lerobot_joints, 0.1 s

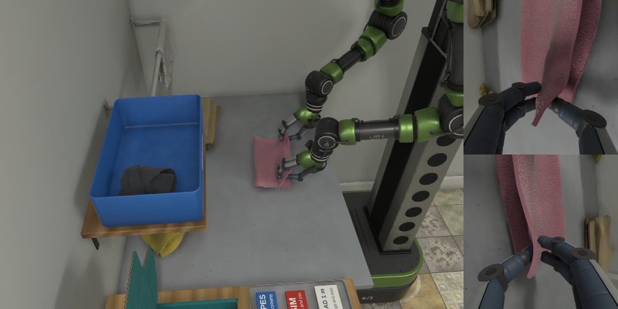R joints -34 -24 99 5 -62 28, 366 -63 41, 74 18 -65, 67 -7 74, 0, tips 0 -10 146, 12 4 147, -12 5 146. L joints -15 -23 99 3 -67 5, 397 131 42, 72 -17 -67, -67 7 -74, 0, tips 0 7 142, 12 -8 145, -12 -7 144. Torso joints 722. Base. Camera 574 1041 1001, -1 -73 -68, -100 4 -3
{"right_j1.pos": -34.1, "right_j2.pos": -23.9, "right_j3.pos": 98.6, "right_j4.pos": 4.8, "right_j5.pos": -62.3, "right_j6.pos": 28.2, "right_grip.pos": 0, "right_thumb_x.pos": 0.0, "right_thumb_y.pos": -9.8, "right_thumb_z.pos": 145.8, "right_index_x.pos": 11.5, "right_index_y.pos": 4.4, "right_index_z.pos": 147.2, "right_middle_x.pos": -11.5, "right_middle_y.pos": 5.4, "right_middle_z.pos": 146.5, "left_j1.pos": -15.4, "left_j2.pos": -23.2, "left_j3.pos": 98.9, "left_j4.pos": 3.2, "left_j5.pos": -67.4, "left_j6.pos": 4.6, "left_grip.pos": 0, "left_thumb_x.pos": 0.0, "left_thumb_y.pos": 7.5, "left_thumb_z.pos": 142.0, "left_index_x.pos": 11.5, "left_index_y.pos": -8.1, "left_index_z.pos": 144.5, "left_middle_x.pos": -11.5, "left_middle_y.pos": -7.3, "left_middle_z.pos": 144.1, "t1.pos": 721.8, "forward.pos": 0.0, "left.pos": 0.0, "turn_left.pos": 0.0}

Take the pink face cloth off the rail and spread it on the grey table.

{"right_j1.pos": -34.2, "right_j2.pos": -23.8, "right_j3.pos": 97.9, "right_j4.pos": 4.8, "right_j5.pos": -61.8, "right_j6.pos": 28.2, "right_grip.pos": 0, "right_thumb_x.pos": 0.0, "right_thumb_y.pos": 16.5, "right_thumb_z.pos": 130.9, "right_index_x.pos": 11.5, "right_index_y.pos": -16.8, "right_index_z.pos": 135.4, "right_middle_x.pos": -11.5, "right_middle_y.pos": -14.0, "right_middle_z.pos": 136.2, "left_j1.pos": -15.7, "left_j2.pos": -23.1, "left_j3.pos": 98.3, "left_j4.pos": 3.2, "left_j5.pos": -66.9, "left_j6.pos": 4.9, "left_grip.pos": 0, "left_thumb_x.pos": 0.0, "left_thumb_y.pos": -8.3, "left_thumb_z.pos": 133.6, "left_index_x.pos": 11.5, "left_index_y.pos": 4.2, "left_index_z.pos": 139.3, "left_middle_x.pos": -11.5, "left_middle_y.pos": 4.1, "left_middle_z.pos": 138.6, "t1.pos": 721.8, "forward.pos": 0.0, "left.pos": 0.0, "turn_left.pos": 0.0}
